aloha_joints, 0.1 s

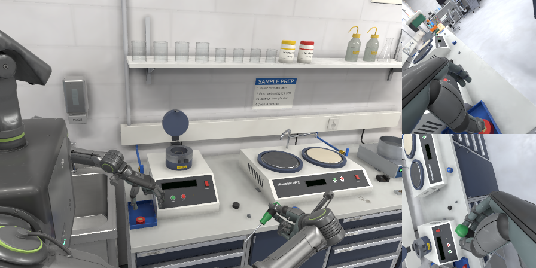R joints 58 3 55 60 -87 72, 766 83 297, -37 92 -12, 57 12 -81, 19, tips 18 35 148, 28 72 150, 7 73 149, -12 51 67, -26 50 60. L joints -26 60 136 33 -52 30, 381 448 122, 11 -2 -99, -98 15 -11, 86, tips 18 -5 148, 28 -109 150, 7 -108 149, -12 -48 79, -25 -47 70. Torso joints 914. Camera 263 -644 902, 28 88 -38, 96 -28 5
[-0.452, 1.052, 2.382, 0.578, -0.905, 0.523, 0.75, 0.018, -0.005, 0.148, 0.028, -0.109, 0.150, 0.007, -0.108, 0.149, -0.012, -0.048, 0.079, -0.025, -0.047, 0.070, 1.011, 0.053, 0.957, 1.053, -1.519, 1.257, 0.17, 0.018, 0.035, 0.148, 0.028, 0.072, 0.150, 0.007, 0.073, 0.149, -0.012, 0.051, 0.067, -0.026, 0.050, 0.060, 0.914]

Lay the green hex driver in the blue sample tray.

[-0.335, 0.996, 2.411, 0.691, -0.847, 0.300, 0.60, 0.018, -0.015, 0.148, 0.028, -0.099, 0.150, 0.007, -0.097, 0.149, -0.012, -0.048, 0.079, -0.025, -0.047, 0.070, 0.919, 0.096, 1.077, 1.105, -1.605, 1.419, 0.04, 0.021, 0.055, 0.142, 0.026, 0.059, 0.146, 0.007, 0.065, 0.145, -0.012, 0.052, 0.066, -0.025, 0.049, 0.061, 0.914]
